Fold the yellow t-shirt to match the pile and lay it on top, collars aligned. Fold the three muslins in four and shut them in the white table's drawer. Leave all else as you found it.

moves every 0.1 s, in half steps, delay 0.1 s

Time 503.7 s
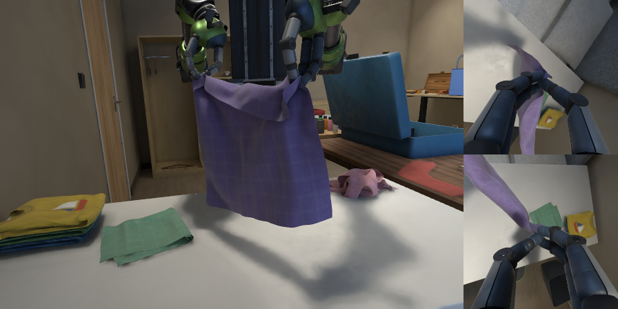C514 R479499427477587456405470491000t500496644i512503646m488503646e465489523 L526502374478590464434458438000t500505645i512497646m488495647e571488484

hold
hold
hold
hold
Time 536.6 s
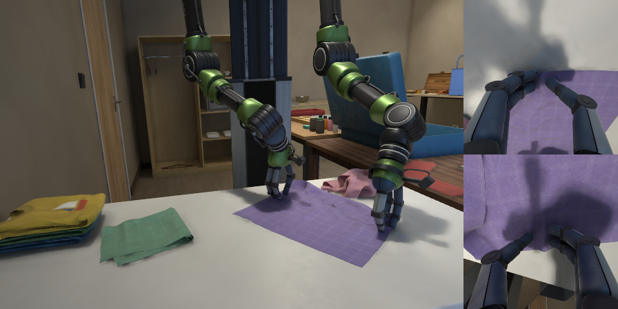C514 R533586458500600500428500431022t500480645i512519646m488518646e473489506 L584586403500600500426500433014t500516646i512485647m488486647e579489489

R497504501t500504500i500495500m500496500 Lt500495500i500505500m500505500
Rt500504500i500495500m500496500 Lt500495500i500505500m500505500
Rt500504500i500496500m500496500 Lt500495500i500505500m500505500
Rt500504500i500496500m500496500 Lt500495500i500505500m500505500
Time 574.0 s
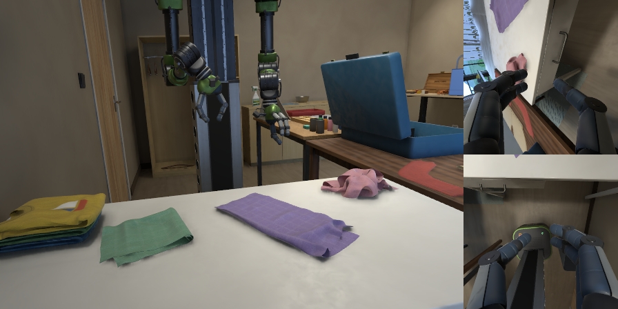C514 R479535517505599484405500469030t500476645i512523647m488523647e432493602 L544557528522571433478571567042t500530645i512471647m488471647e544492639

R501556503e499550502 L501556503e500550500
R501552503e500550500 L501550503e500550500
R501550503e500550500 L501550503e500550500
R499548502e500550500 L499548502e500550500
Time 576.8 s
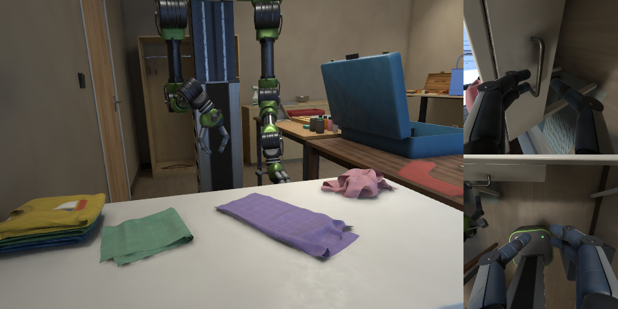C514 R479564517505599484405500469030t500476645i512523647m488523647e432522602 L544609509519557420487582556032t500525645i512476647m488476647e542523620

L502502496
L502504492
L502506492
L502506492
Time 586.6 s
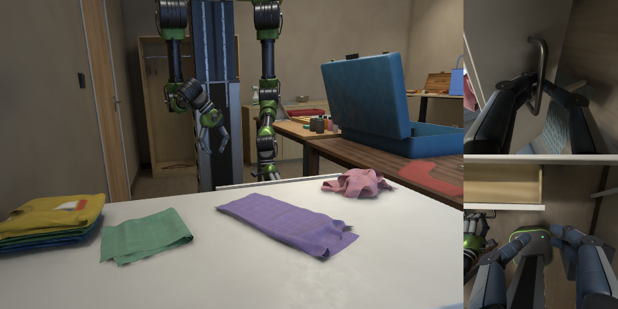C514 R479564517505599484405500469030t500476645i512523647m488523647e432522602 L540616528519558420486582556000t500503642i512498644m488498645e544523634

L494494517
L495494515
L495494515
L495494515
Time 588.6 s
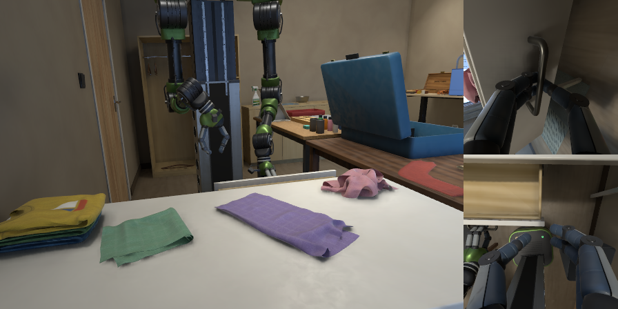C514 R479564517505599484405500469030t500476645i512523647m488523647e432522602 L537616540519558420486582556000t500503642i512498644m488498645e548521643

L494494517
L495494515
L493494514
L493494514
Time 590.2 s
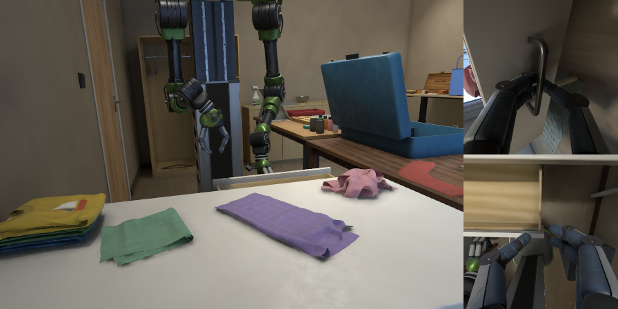C514 R479564517505599484405500469030t500476645i512523647m488523647e432522602 L535616550519558421486582556000t500503642i512498644m488498645e554519649

L493494514
L494494517
L494494517
L494494517
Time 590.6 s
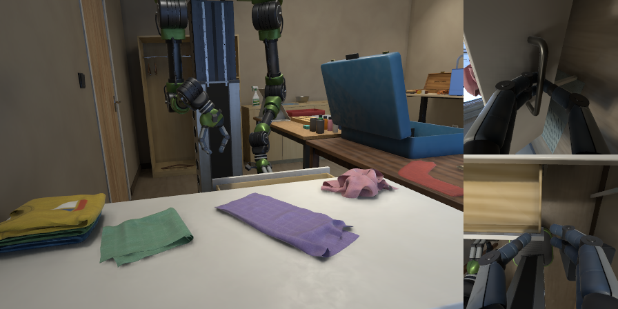C514 R479564517505599484405500469030t500476645i512523647m488523647e432522602 L535616552519558420486582556000t500503642i512498644m488498645e555518650

L493494514
L493494514
L493494514
L494494517
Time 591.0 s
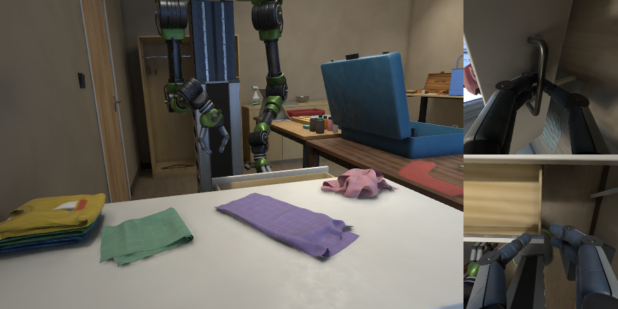C514 R479564517505599484405500469030t500476645i512523647m488523647e432522602 L534616555519558420486582556000t500503642i512498644m488498645e557518650

L494494517
L494494517
L493494514
L493494514
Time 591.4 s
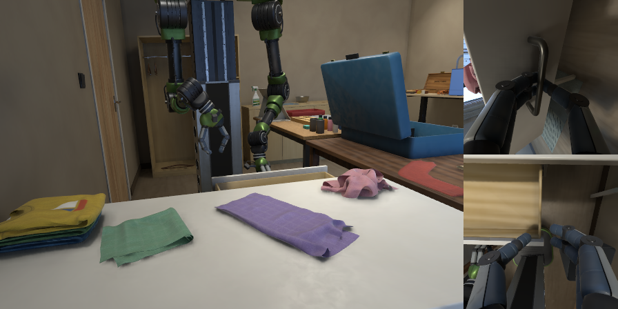C514 R479564517505599484405500469030t500476645i512523647m488523647e432522602 L534616557519558420486582556000t500503642i512498644m488498645e559517651

L493494514
L492494516
L492494516
L492494516
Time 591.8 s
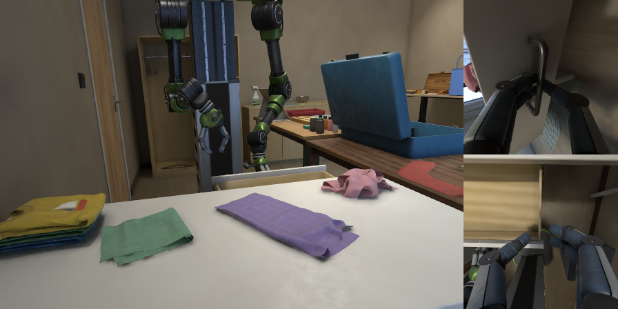C514 R479564517505599484405500469030t500476645i512523647m488523647e432522602 L533616560519558420486582556000t500503642i512498644m488498645e562516651

L493494514
L493494514
L493494514
L492494516
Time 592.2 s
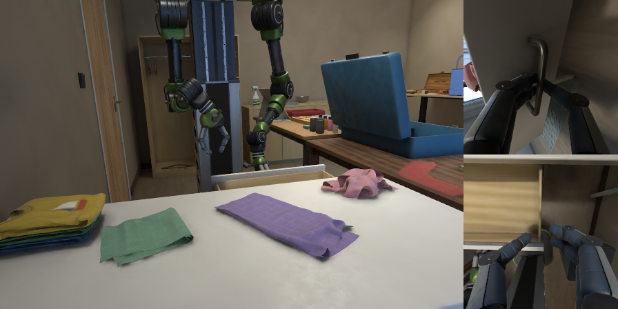C514 R479564517505599484405500469030t500476645i512523647m488523647e432522602 L533616562519558420486582556000t500503642i512498644m488498645e564516651

L492494516
L493494514
L493494514
L493494514
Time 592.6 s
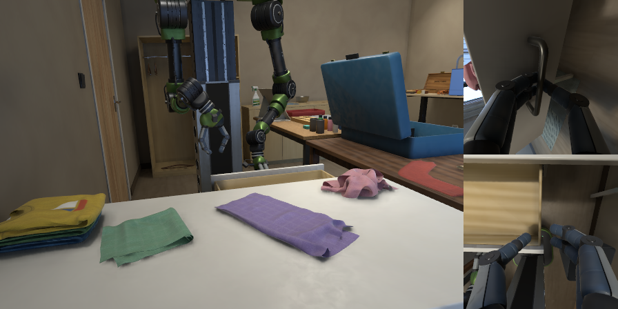C514 R479564517505599484405500469030t500476645i512523647m488523647e432522602 L532616564519557420486582556000t500503642i512498644m488498645e567515650

L492494516
L492494516
L492494516
L493494514
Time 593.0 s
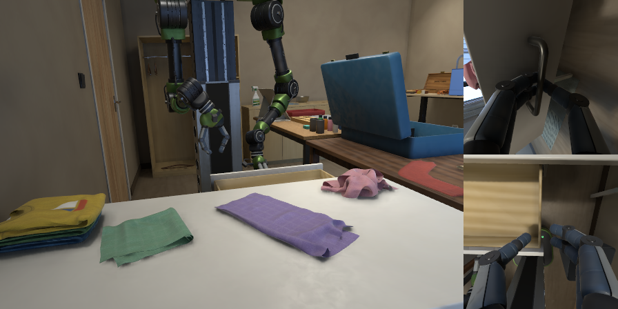C514 R479564517505599484405500469030t500476645i512523647m488523647e432522602 L532616567519557420486582556000t500503642i512498644m488498645e570515649

L493494514
L492494516
L492494516
L492494516
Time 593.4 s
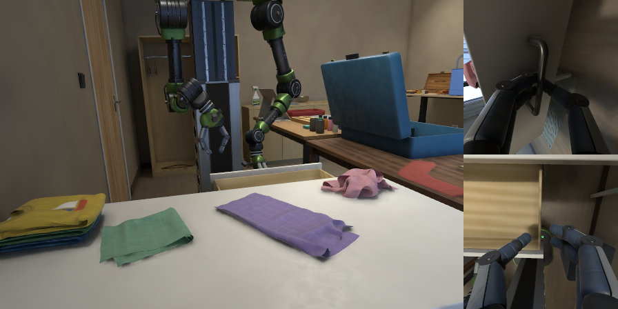C514 R479564517505599484405500469030t500476645i512523647m488523647e432522602 L531616569519557420486582556000t500503642i512498644m488498645e572514648

L493494514
L493494514
L492494516
L492494516
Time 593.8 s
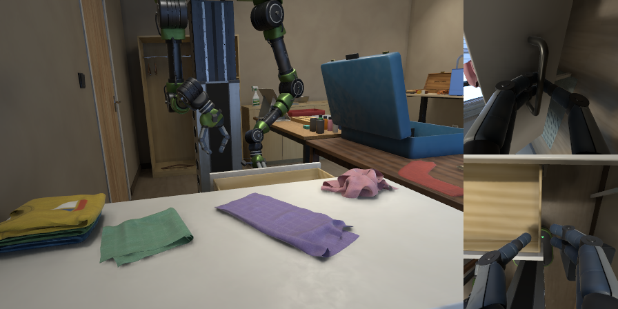C514 R479564517505599484405500469030t500476645i512523647m488523647e432522602 L531616572519557420486582556000t500503642i512498644m488498645e575514645

L492494516
L492494516
L492494516
L492494516
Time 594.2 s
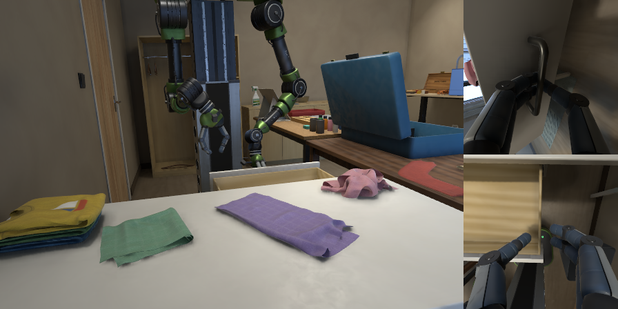C514 R479564517505599484405500469030t500476645i512523647m488523647e432522602 L530616574519557420486582556000t500503642i512498644m488498645e578514642

L493494514
L494494512
Lt500483490m500514492
hold
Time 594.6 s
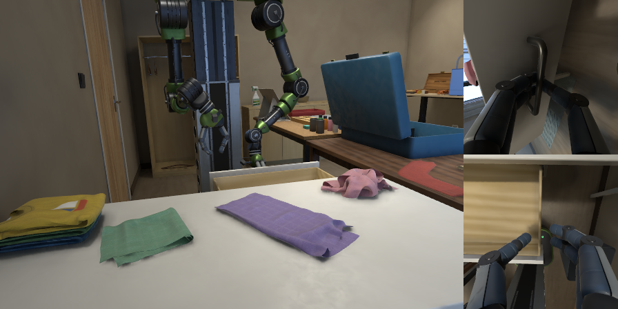C514 R479564517505599484405500469030t500476645i512523647m488523647e432522602 L530616575519557420486582556000t500503642i512498645m488497645e580513640

L498498504m500515492
hold
hold
Li500514492
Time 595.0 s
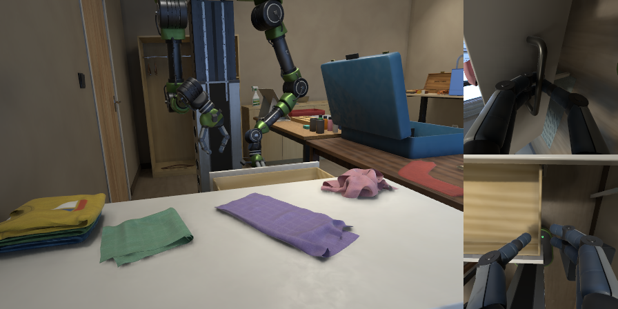C514 R479564517505599484405500469030t500476645i512523647m488523647e432522602 L530616575519557420486582556000t500502642i512498645m488497645e580513640

hold
L498496504t500491495i500508496m500509496
L499496502t500499500i500501500m500501500
Lt500501500i500499500m500499500
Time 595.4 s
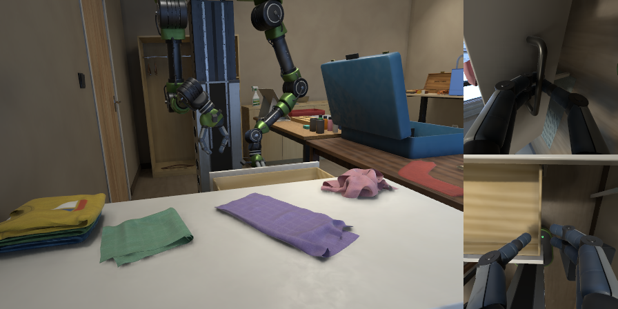C514 R479564517505599484405500469030t500476645i512523647m488523647e432522602 L530616575519557420486582556000t500503642i512497645m488497645e579514641

L497498501t500509501i500490500m500490500
Lt500517501i500483500m500483500
Lt500518502i500485501m500481501
Lt500514501i500486501
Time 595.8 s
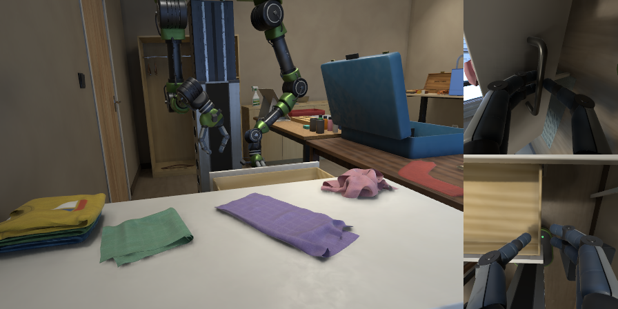C514 R479564518505599484405500469030t500476645i512523647m488523647e432522602 L530616575519557420486582556012t500515644i512486645m488485646e579514641

Lt500508501
hold
hold
Lm500499500
hold
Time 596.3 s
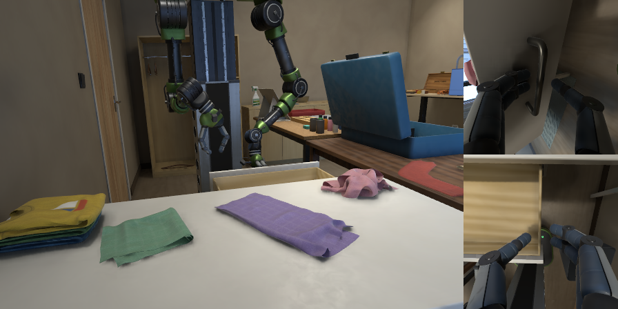C514 R479564517505599484405500469030t500476645i512523647m488523647e432522602 L530616575519557420486582556033t500526645i512476646m488475647e579514641

hold
R499496488t500498500i500502500m500502500 L494486524507500504500
R499494475 L491470545512500506500
R499490462501500503500m500502500 L489456548515500510500
R501488458504498509500 L491446536512498513500
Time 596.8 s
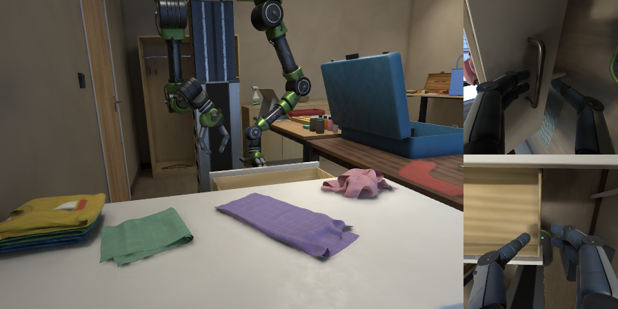C514 R479563515505599484405500469033t500474645i512524647m488524647e433522600 L529613580517561423484579559034t500526645i512475646m488475647e583512639

R503484450506496514500 L494432521503496515500
R503482445508496520500 L493422514499494515500
R504482444509496522500 L494418508496494516500
R505482446509496522500 L493420505495492518500
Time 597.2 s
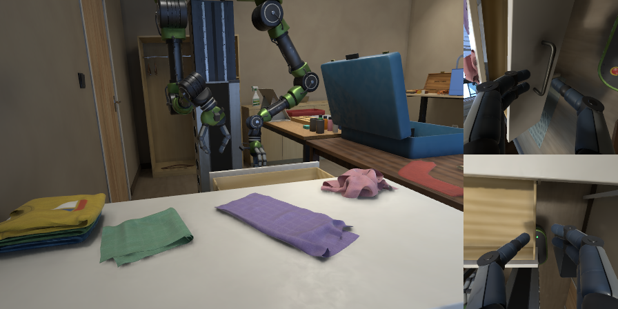C514 R480561506496599488406493467034t500474645i512525647m488525647e437523588 L527601584514565425476575561034t500526645i512475646m488475647e593507637

R504486453 L492428498499486520500
R501488458 L490438493503480520500
R498490465 L488444487506476519500
R497490467498498499500 L489448483508476520500
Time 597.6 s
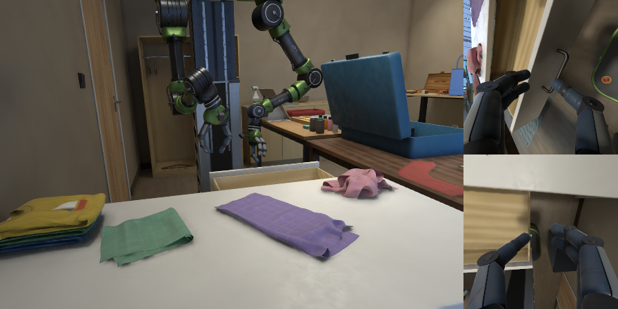C514 R480558497489599491407486465034t500474645i512525647m488525647e441523575 L526588583513567427461571559034t500526645i512475646m488475647e598502642

R497492467 L488450476508474520500
R497494467497498496500 L487452469509474522500
R498494468 L485454463509474522500
R499494470 L484456461509474522500
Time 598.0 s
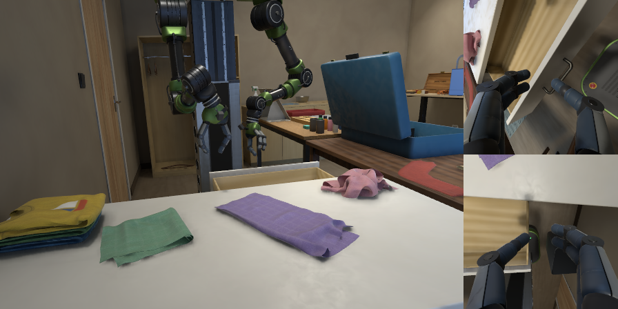C514 R480557491490599490408487464034t500474645i512525647m488525647e443522569 L524580579515573433443562555034t500526645i512475646m488475647e590501658

R499494470499500497500 L483460458509472522500
R498496472 L482464455509472522500
R500498473497498496500 L481468454508472524500
R500498473 L481472454510472525500
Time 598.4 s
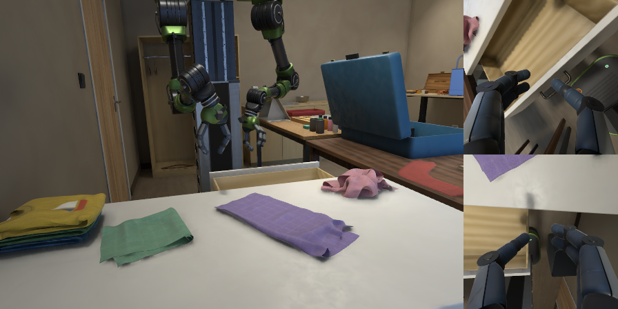C514 R480556485491599490408488464034t500474645i512525647m488525647e444521565 L521573571515579440427549547034t500526645i512475646m488475647e575505667

R502498474 L479474453510472525500
R502498474500498500500 L478476451511472523500
R502498474500496500500 L476478450511472523500
R504500475500494500500 L474478449512470524500
